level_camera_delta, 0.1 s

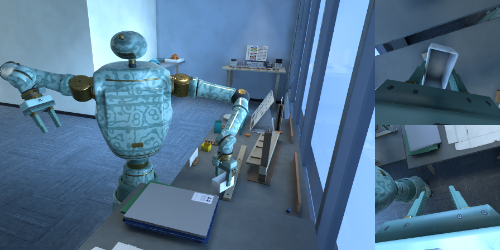R -527 362 927, 45 88 -15, -33 1 -94, 56. L 178 660 1028, 1 100 0, -66 1 75, 53. Base. Camera 744, 1 35 94, 100 -2 0

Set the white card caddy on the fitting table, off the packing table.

R500500500 L456501528501515500490 B500500500
